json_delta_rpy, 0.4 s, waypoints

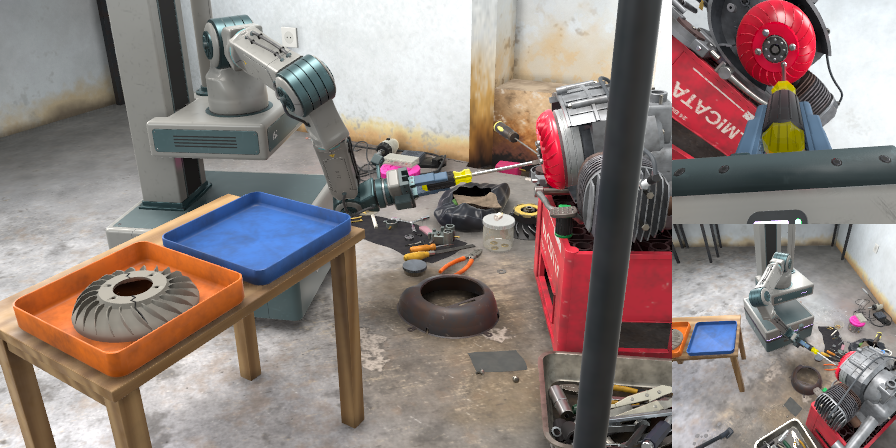R 569 -76 353, 97 14 18, -5 -63 78, 31. Base. Camera 745 -1589 952, -25 87 -42, 97 25 -6

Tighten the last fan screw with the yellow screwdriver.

{"arm": {"position": {"x": 1.1, "y": -3.2, "z": 2.3}, "rotation": {"roll": -0.1, "pitch": -0.3, "yaw": -0.4}, "grip": 0.19}}
